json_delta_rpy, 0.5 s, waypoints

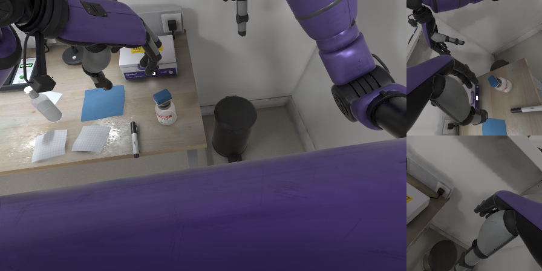R 852 -233 227, 0 0 -100, 100 0 0, 168, tips 26 -18 216, 37 182 218, 7 183 219, -22 184 213, -49 181 180. L 611 121 224, 26 13 -96, -45 89 0, 92, tips 26 -23 218, 42 -140 220, 11 -141 220, -17 -70 116, -38 -68 104. Camera 129 -11 662, 51 -8 -86, -15 -99 0

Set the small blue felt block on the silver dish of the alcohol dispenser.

{"done": true}
